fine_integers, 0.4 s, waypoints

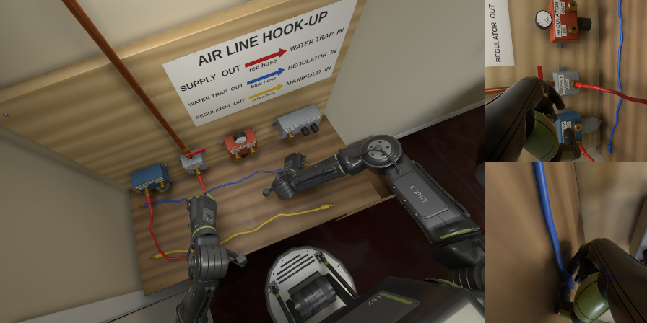R 507 -204 0, -18 -67 -72, 96 -29 2, 8, tips 16 31 105, 18 64 106, 6 43 75, -10 40 66, -22 39 59. L 502 226 217, 51 49 -71, -69 72 0, 17, tips 17 -24 106, 17 -70 107, 7 -43 75, -10 -40 66, -22 -39 59. Base. Camera 287 105 854, 40 -12 -91, -49 -86 -11
50700,-20358,-19,20506,15142,-8066,793,1638,3051,10471,1792,6356,10582,641,4332,7450,-1013,4037,6574,-2171,3898,5922,50167,22634,21739,-8906,22172,3705,1727,1698,-2436,10647,1715,-6996,10741,660,-4330,7450,-986,-4006,6599,-2156,-3882,5942,0,0,0

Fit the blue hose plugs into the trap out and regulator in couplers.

50811,-20105,-323,20506,15178,-8119,575,1811,3115,10658,1787,6117,10805,638,4336,7465,-1018,4026,6560,-2149,3900,5927,50270,22626,21682,-8900,22183,3721,1730,1693,-2434,10648,1681,-7038,10730,661,-4331,7461,-990,-3997,6598,-2089,-3864,5916,-10,3,1
